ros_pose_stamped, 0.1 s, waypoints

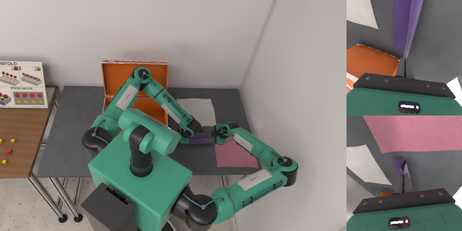R 625 -67 80, 8 43 -90, -77 -54 -33, 3. L 503 100 79, 6 42 -90, -78 -54 -31, 3. Base. Camera -278 -287 1329, 56 31 -77, 56 -83 8
right_pose: {position: {x: 0.6249, y: -0.0673, z: 0.0801}, orientation: {x: -0.876, y: 0.427, z: 0.060, w: 0.216}}
right_gripper: {position: 0.0029}
left_pose: {position: {x: 0.5029, y: 0.0996, z: 0.0785}, orientation: {x: -0.876, y: 0.429, z: 0.066, w: 0.209}}
left_gripper: {position: 0.0028}
base: {forward: 0.0000, left: 0.0000, turn_left: 0.000}

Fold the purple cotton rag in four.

right_pose: {position: {x: 0.6000, y: -0.0841, z: 0.0601}, orientation: {x: -0.874, y: 0.423, z: 0.051, w: 0.234}}
right_gripper: {position: 0.0057}
left_pose: {position: {x: 0.4781, y: 0.0828, z: 0.0585}, orientation: {x: -0.875, y: 0.424, z: 0.057, w: 0.228}}
left_gripper: {position: 0.0056}
base: {forward: 0.0000, left: -0.0005, turn_left: -0.001}
